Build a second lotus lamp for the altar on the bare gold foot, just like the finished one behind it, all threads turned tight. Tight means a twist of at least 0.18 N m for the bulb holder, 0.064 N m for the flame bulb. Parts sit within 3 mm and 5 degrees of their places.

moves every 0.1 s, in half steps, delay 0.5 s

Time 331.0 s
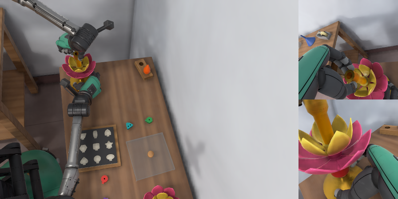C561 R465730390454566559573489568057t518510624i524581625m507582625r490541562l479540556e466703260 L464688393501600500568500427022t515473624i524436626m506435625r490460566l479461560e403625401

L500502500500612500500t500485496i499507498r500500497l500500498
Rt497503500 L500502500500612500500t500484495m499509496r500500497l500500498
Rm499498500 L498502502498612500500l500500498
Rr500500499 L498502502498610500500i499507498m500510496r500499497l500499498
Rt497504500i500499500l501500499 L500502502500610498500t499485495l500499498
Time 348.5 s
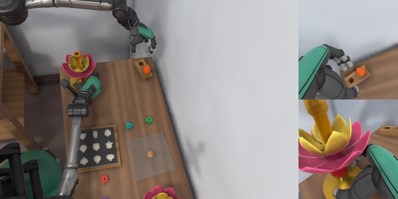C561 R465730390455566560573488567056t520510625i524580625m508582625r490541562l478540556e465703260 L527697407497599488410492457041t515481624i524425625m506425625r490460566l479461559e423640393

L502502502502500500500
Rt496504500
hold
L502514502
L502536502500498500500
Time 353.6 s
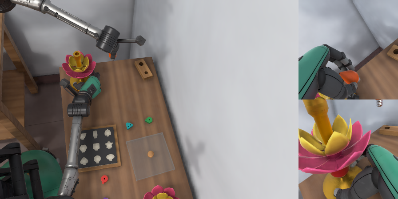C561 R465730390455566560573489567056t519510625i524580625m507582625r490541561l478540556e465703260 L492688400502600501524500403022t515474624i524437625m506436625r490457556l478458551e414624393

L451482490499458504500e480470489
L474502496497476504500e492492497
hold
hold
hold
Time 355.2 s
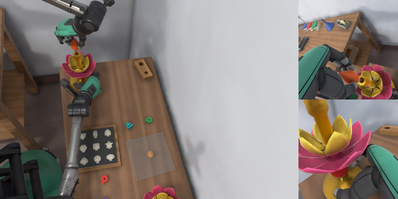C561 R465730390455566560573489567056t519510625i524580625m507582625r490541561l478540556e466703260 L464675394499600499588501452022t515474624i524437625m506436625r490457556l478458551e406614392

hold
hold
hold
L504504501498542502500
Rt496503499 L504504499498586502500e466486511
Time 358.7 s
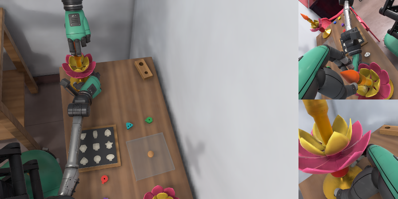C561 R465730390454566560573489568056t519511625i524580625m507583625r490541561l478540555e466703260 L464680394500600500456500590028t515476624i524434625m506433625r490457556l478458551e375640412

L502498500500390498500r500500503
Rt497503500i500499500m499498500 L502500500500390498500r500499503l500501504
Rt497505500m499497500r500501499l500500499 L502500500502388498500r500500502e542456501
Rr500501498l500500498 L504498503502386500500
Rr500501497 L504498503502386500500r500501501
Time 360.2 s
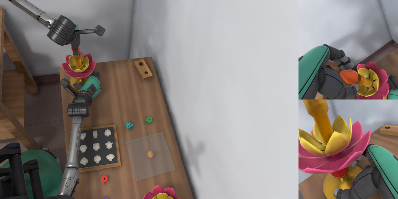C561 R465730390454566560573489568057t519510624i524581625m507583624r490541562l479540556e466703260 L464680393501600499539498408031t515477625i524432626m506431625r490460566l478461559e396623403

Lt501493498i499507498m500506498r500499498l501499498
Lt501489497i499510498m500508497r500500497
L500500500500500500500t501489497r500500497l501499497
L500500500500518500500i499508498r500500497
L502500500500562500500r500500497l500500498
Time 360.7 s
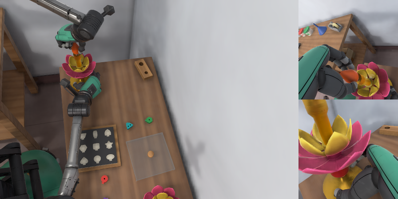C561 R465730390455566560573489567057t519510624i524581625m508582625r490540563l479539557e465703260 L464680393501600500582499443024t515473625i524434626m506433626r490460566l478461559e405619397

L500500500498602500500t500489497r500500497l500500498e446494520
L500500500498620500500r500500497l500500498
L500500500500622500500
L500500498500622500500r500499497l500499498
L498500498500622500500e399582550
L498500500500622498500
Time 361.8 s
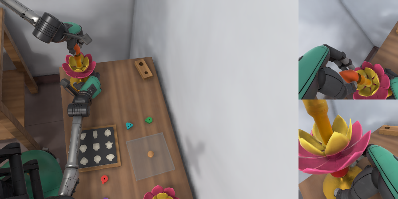C561 R465730390455566560573489567057t519510624i524581625m508582625r490540563l479539557e466703260 L464680393499600499458499409022t515472624i525436626m506434625r490459557l478459553e374634410

L499500504498610500500
L501500504498610500500
L501500504498614500500
L501500504498620500500e570464503
L502500502498622498500
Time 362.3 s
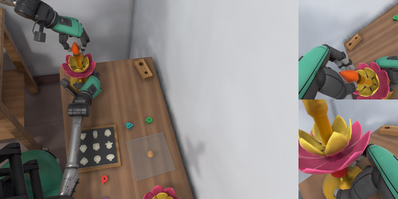C561 R465730390455566560573489568057t519510624i524581625m508582625r490540563l479539557e466703260 L463680394500600500400500492022t515472624i525436626m506434625r490457556l478458551e359649411

L504500501498618500500t501491498i498506498m500505498e599460492
L504498501498582500500t500496499i499503499m500502499
L504498501498532500500t499500500i500499500m500499500
Rt496502500m498499500r500500501 L502500502500468500500t499500500i501499500m500498500
L500500502502414500500t499501500i500498500m500498500
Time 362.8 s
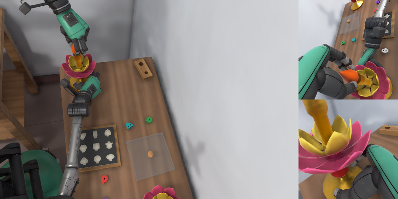C561 R465730390455566560573489568057t519510624i524581625m508582625r490540563l479539557e466703260 L463680394500600500442500582022t515472624i525436626m506434625r490457556l478458551e373642412

L500500502500386500500t500501500i500498500m500497500
L500500500498380500500t500504500i500495500m500495500
Rt497503500i500499500m499498500r500500499 L500500500498382500500t500506500i500492500m500495500r500500503l500501501
Rl500500499 L502500500500388498500t500504500i499494500m500496500r500502506l501502505
L502500500502390498500r500503507l500502504
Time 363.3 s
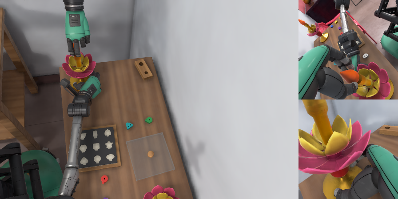C561 R465730390455566560573489568057t519510625i524581625m508582625r490540563l479539557e466703260 L464680394501600500467500594026t515474625i525434626m506433625r490457556l478458551e375641412

Rr500501499 L502500500502390498500i499500499r500501504l501501506
Rt497502500i500501500 L502500500500388498500r500500502e518476499
Rt497501500 L502500502500386500500r500500502l501501504
Rm498499500r500500501l501500501 L501498504502384500500r500500502l500500502e569436499
Rm499498500 L502502502502382502500l500500501
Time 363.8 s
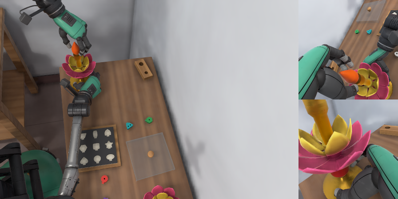C561 R465730390454566560573489568056t519511625i524581625m508583625r490540563l478540556e466703260 L464680394500600499402500519038t515479624i524426626m506427625r490458560l478460554e359649412

Rt497503500i500499500 L504500503502378502500r500501501e606420481
Rt497504500m499497500r500500499l500500499 L504500503502378502500r500501501
L502498502504378503500t500495500i500503500m500504500r500501501
Rr499500498l500501498 L500502500502378502500i500504500m500505500e600454458
Rt496503500 L500502500502380502500t500495500e585448449
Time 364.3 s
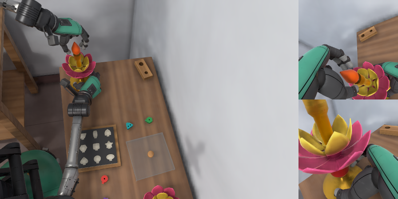C561 R465730390454566559573489568057t519511625i524581625m508583625r490541562l479539557e466703260 L463680394501600498433499426038t515480624i524426625m506427625r490459565l479461559e371638411

Rt496502500m498498500 L500498502499380504500t500495500i500504500m500505500e573452447
Ri500501500r500500501l500500501 L502498502499396504500t500496500m500505500e556466456
L502498502502442502500t500495500i500503500m500505500
L500500502500482500500t500501500i500503501m500499500
Rt497504499i500499500m499497500 Lt501499499i500499500m500501499
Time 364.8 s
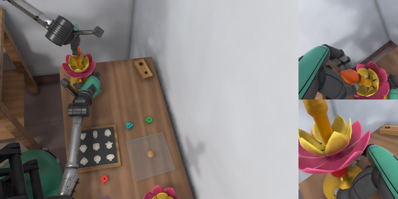C561 R465730390454566559573490568056t519511625i524580625m508583625r490541561l479540555e466703260 L464681393502600499537498407030t515476625i524430625m506430625r490460566l479461559e397623402

Rt497505499r500500499 Lt501494499i500501500m500504499
Rl501500499 L502500502500500502500t501488497i500502499m500506498r500500497l500500497
Rt497503500m498498500 L502500502500504502500t501491498m500504499l501500497
Rt496502500i500501500 L500500502500540500500t501491498m500504498r500500497
Rr500500501l500500501 L500500500500586500500t501491498m500505498r500500497l501499498e457492515
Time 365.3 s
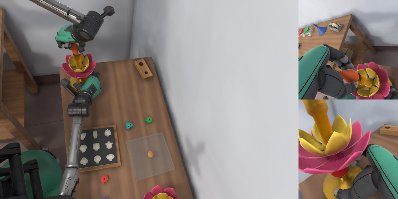C561 R465730390454566559573489568057t519511625i524581625m508583625r490541562l478540556e466703260 L464680393501600500582499443026t514474625i524433626m506433626r490460566l479461559e404619397

Rt496501500 L500500500500612500500t500490497i499503499l500500498
Rm499499501r500500502 L500500502500620500500t500489497m500506498r500500497l500500498e420510534
Ri500501500l501499501 L500502502500620500500t500488497i499504499r500500497l500500498e407538546
Rl501499501 L500502500500620500500m500507498l500499498e402574553
Rt497500500r500500501 L500500500500620500500r500499498l500499498
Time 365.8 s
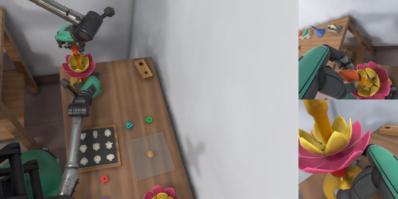C561 R465730390454566560573489568057t519510624i524581625m508583625r490541561l479540555e466703260 L464680393501600499569499428023t515472624i524433625m506434625r490460563l479461556e400618398

Rt497501500l500500501 L500500502500620500500r500499498l500499498e395602536
Rt497502500i500499500m498498500 L500500502500618500500
Rt497504500l500500499 L497502504500616500500
Rr500500499 L500502502498614500500r500499499l500499499
Rt497503500r500500498 L500502502498612500500
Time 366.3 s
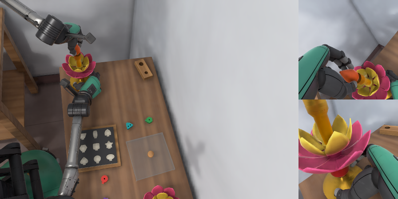C561 R465730390455566560573489567057t519510624i524582625m508583625r490541563l479539557e466703260 L464680393500600499468499405023t515471624i523433625m506434625r490460559l479460553e376631409

L500500502498610500500
Rt497502500 L500500502498610502500r499498499
Rt497501500 L502502502498612502500e540472502
Ri500501500r500500501 L502502502498616502500
Rl500500501 L502500502498620502500
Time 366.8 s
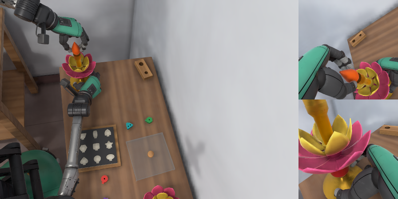C561 R465730390455566560573489568057t518511624i524581625m508583625r490541563l479539557e466703260 L463681394500600500402500482023t515471624i523433625m507434625r490459557l478458551e358649411

Rt497502500 L502500500497622504500e602460496
Rt497503500i500499500 L503500496497604504500t499493498i500503499m500505498
Rt497504500i500498500m499497500r500500499l501501499 L503500496497558504500t500499500i500501500m500501500
Rt497505500r500500498l501501498 L500500498498500502500t500501500i500499500m500499500
L500500500500440502500i500498500m500498500
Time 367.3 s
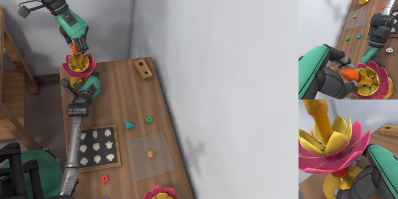C561 R465730390455566560573489568057t519510624i524581625m508583625r490541562l478539556e466703260 L463681395501600501434500575023t515471624i524433625m507433626r490457556l478458551e370643412

Rt497503500 L500500500500398502500t500501500i500497500m500497500e412524506
Ri500501500m498498500 L498500500500380500500t501502500i500496500m500497500
Rt496502500 L498500500500380500500t500507500i500494500m500494500r500502502l500501502
Rt496501500r500500501l500500501 L500500498500384500500t500506500i500497500m500496500r500501504l500501503
Ri500501500 L502500498500388498500r500502507l501502506
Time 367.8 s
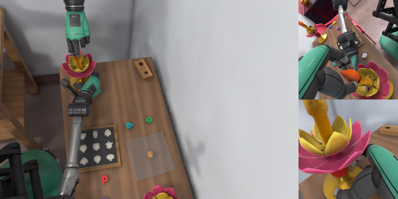C561 R465730390454566560573489568056t519510625i524580625m508583625r490541562l479540556e465703260 L464681394501600500476500597026t515473625i524432625m507433626r490457556l478458551e377641412

Rr500500502l500499502 L504500501500390498500l501501504
Rt497503500i500499500r500500501l500500501 L502500500500390498500r500500504
Rt497505500m499497500r500500499l500500499 L502500500500386500500r500500502l500500502e532466501
Rm499496500r500501497 L502500500502384500500r500500502
Rl501501498 L504498503502382500500r500500502l500500502e582426495
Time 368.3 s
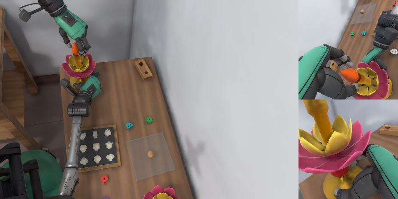C561 R465730390454566560573489568057t519511625i524581625m507583625r490541562l479540556e465703260 L463681394499600500404499528038t515479625i524426625m507427626r490458559l478459553e359649412

Rt497503499m499497500 L502502500502380500500r500500502
Ri500501500 L502500502502378502500e609422475
Rt496502500r500500501l500499500 L502500502502378502500t500497500m500502500r500501501l501501501
Rt496501500m498498500r500499501l500499501 L502500502502378502500t500494500i500504501m500506500e605452462
Ri500501500r500499502l500499502 L502502500502378502500e596456455
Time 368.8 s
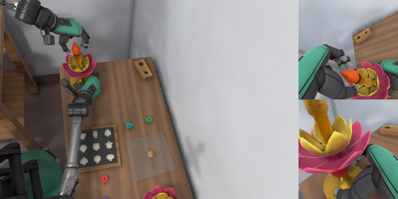C561 R465730390454566559573489568056t519511625i524580625m508583625r490541561l478540556e466703260 L463681394500600499426499433038t515480625i524427625m507427626r490459564l478460558e369639412

L500500500501378504500t500495500i500505500m500506500e583454449
Rr500500502 L500498500501380504500t500495500i500507500m500506500e568468454
Rt497503500 L500498500502418502500t500499500i500507500m500506500
Ri500499500m499497501 L502500502500464502500i500506499m500501499
Rr500500499l500500499 L500500502t501495499i499502499m499504498
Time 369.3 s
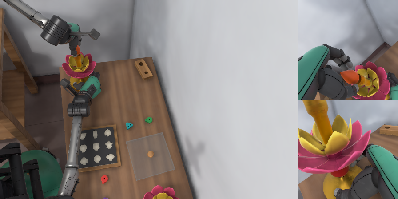C561 R465730390454566560573489568057t519510624i524581625m508583625r490541561l479540555e466703260 L464681394502600499525498403032t515476625i524429626m507430626r490460566l479461559e395625404

Lt501489498i499503499m499505498r500499498l500500498
Lt501488497i499503499r500500497
Rt496502500m498498500 Lr500500497l501500497
Ri500501500 Li499505498m500505498r500500497
Rt496501500m498499500r499500501l501500501 L500498500r500500497l501499497
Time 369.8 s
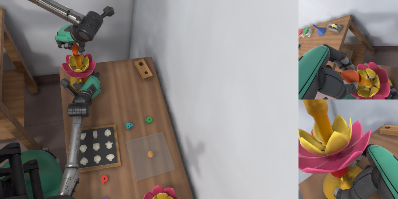C561 R465730390454566560573489568057t519510624i524581625m508583625r490541563l479539557e466703260 L464681394500600500582499443025t514475625i524436626m507435626r490460566l479461559e404621398

Lr500500497
Rt497502500m499498500r500500501
Rt497505500i500499500m499497500 Lr500499497l500500498
Ri500498500r500500498l500501499
Rt497506500l500501498 L500498500500518500500r500499497l500500498
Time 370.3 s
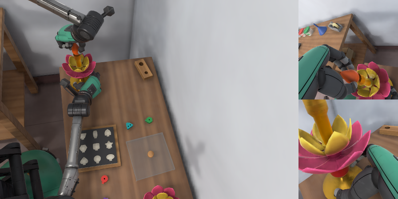C561 R465730390455566560573489568057t519510625i524581625m508583625r490541562l479539556e466703260 L464681394500600499582500443023t515473624i524435625m506435626r490460562l479461556e404621398

Rt497505500r500500497 L500498500500564500500i500505499l500499498e470488507
Rt496503500i500501500m498498500r500501498 L500498500500602498500t499490498r500499498
Rr500501500 L500500500500618500500t499489497m500506498l500499499
Rt496502500r500500501l500500501 L500500500500620500500t499488497i499506499r500499499l500499499e413518537
Rt496501500i500501500m499498500r500500502 L500500498500622500500t500487496i499507498m500507497r499499499e402546545
Rt497502500 L498500498500622500500e395582550
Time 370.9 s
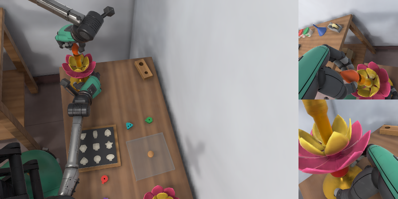C561 R465730390454566560573489568056t519510625i524580625m508583625r490541561l479540555e466703260 L464681394500600499575500434023t515473624i524434625m506435626r490459558l479460552e402620398

Rt497504499i500499500m499497500 L498500500500622500500t500488497
Rt497506499i500498500m499496500r500500499 L498500502498620500500m500508497r500499500
Rt497507499r500500498l501500498 L498498500498618500500
Rt497505500m498497500r500500497 L498500500498616498500
Rt496504500i500501500 L498500502498614498500
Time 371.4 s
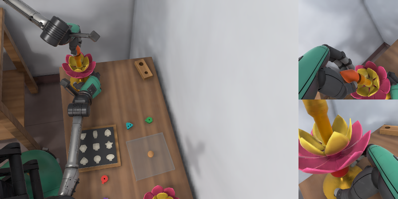C561 R465730390454566559573489568057t519510625i524581625m508583625r490541562l478540556e466703260 L464681393500600500478500402022t515472624i524434626m506434626r490458556l478458551e379629409

Rt496503500m498498501r499500500 L498500502498612500500
Rt496502500i500502500r500500502l500500501 L500500502498610500500
Rm499499501l500499502 L500500502498610500500
Rt496501500r500500503l500499503 L500498502498614500500e548462502
L501498504498618500500
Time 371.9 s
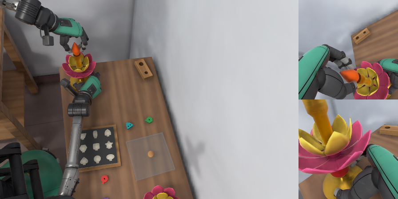C561 R465730390454566560573489568056t519510624i524579625m508583624r490541560l479540554e466703260 L463681394499600500404499473022t515472624i524435625m506434625r490457556l478458550e359648412

Rt496502500 L502498502498620502500
L502500498498618502500t501490498i498506499m500507498
L502498498498582502500t500496499i499502499m500503499
Rt496503500m498498500 L502498500498530500500t500499500i500499500m500499500
Ri500499500 L500498500500466500500t499500500i501498500m500498500e469504503
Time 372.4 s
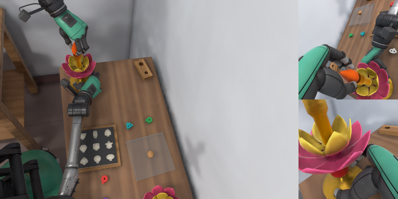C561 R465730390455566560573489568057t519510624i524581625m508582625r490541562l478539556e466703260 L463681394500600501426499568022t514472624i524435625m506434626r490457556l478458550e367643412

Rr500500499l501500499 L500500500500414500500t499501500i501498500m500497500
Rt497504500 L498500502500386500500t500501499i500497500m500497500
L498500502498378500500t501504499i500495500m500495500
Rt497503500 L502500500498382498500t501506500i499494500m500495500r500500503l500501501
Rt497502500i500501500 L502500500500386498500t501504500r500503506l501502505
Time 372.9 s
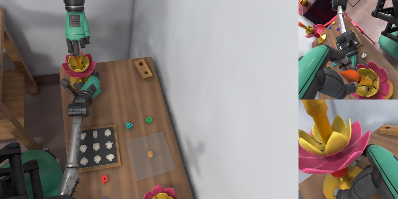C561 R465730390454566560573489568057t519510625i524581625m508583625r490541563l478539557e466703260 L464681394501600500483500598025t515474625i524434625m506434626r490457556l478458550e379639412

L502500500500388498500r500501504l500502504
Rt497501500m499498500r500500501 L502500500500388498500r500502506l501501506
Rt497502500l500500501 L502500500500388498500r500501505
Rt497503500i500499500 L504500501500386498500r500502503l501500504e544460503
Rt497504500m498497500r500500499l500500499 L504500501500384498500r500500502l500500502
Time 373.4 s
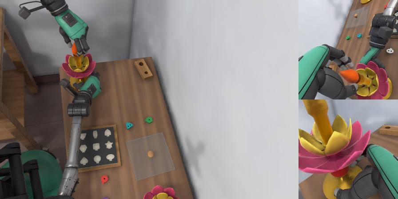C561 R465730390454566560573489568056t519511625i524580625m508583625r490541562l479539556e466703260 L463681394500600500408500538036t515479624i524428625m506428626r490457557l478459551e360648412

Rr500500498l500501498 L504498503502380500500e592424493
L502500500502378500500
Rt497503500 L502500502502378500500e610424469
Rm498498500 L502500502502378502500t500496500i500504500m500505500
Rt496502500i500501500l501500501 L502498502502378502500i500505500m500506500e600452458
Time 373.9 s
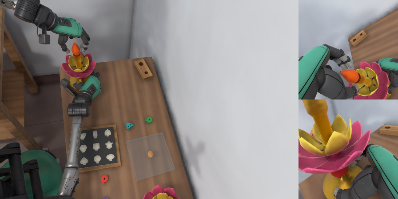C561 R465730390454566559573489568057t519511625i524581625m508583625r490541563l479539557e466703260 L463681394500600499419499442038t515479624i524426625m506427626r490460565l479461559e366642412

Rr500500501 L502502500500378502500t500496500i500505500m500506500e587456453
L502500502500378502500t500496500i500505500m500506499e572462453
Rt497504500i500499500m499497500 L502498502502396502500i500505500m500506500
Rt497506499i500498500m499496500r500500499l500500499 L502500500502442502500t500497500i500505500m500503500
Rr500501498l500500498 Lt500501500i500503500m500500499
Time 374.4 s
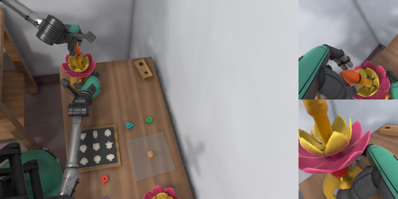C561 R465730390454566559573489568056t519511625i524580625m508583625r490541561l478540555e466703260 L463681394501600499515499401034t515478624i524428625m506429626r490460566l478461559e393626405

Lt500496499m500503498
Rt497504500i500501500m498497500 Lt501491498i499504499m500506498r500500497l501500498
Rt496502500m498498500 L502502500500518500500e490492500
Ri500502500r500499501l500500501 L502504500498564500500i499505498r500500497l501500497
Rt496501500r500499502l500500502 L502504500498602500500t500491498m499506498r500500497e446494522
